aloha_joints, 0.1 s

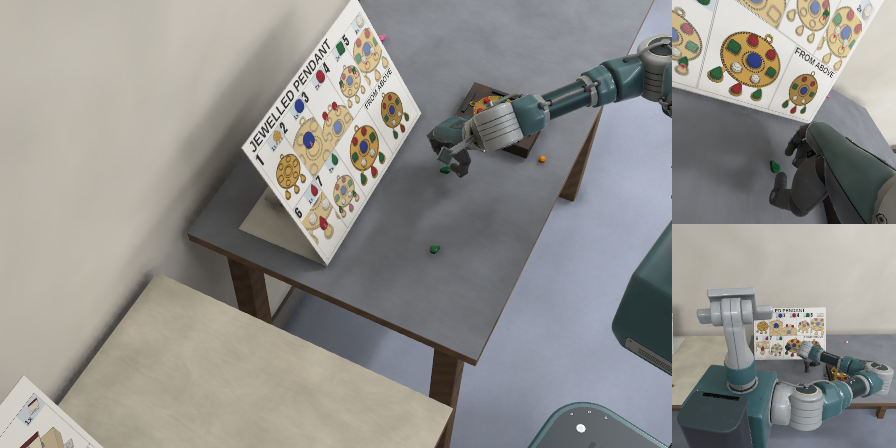R joints 72 48 -86 109 39 -79 83, 568 -157 21, -1 0 -100, 96 -30 -1, 15, tips 17 26 106, 17 68 107, 6 44 75, -10 40 66, -21 39 60. Torso joints 621. Base. Camera -24 870 1471, 38 -44 -81, -78 -62 -3
[1.264, 0.845, -1.502, 1.902, 0.686, -1.381, 1.450, 0.15, 0.017, 0.026, 0.106, 0.017, 0.068, 0.107, 0.006, 0.044, 0.075, -0.010, 0.040, 0.066, -0.021, 0.039, 0.060, 0.621, 0.000, 0.000, 0.000]

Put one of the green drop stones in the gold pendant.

[1.246, 0.838, -1.506, 1.893, 0.665, -1.362, 1.456, 0.16, 0.017, 0.026, 0.106, 0.017, 0.068, 0.107, 0.006, 0.044, 0.075, -0.010, 0.040, 0.065, -0.020, 0.039, 0.059, 0.621, 0.000, 0.000, 0.000]
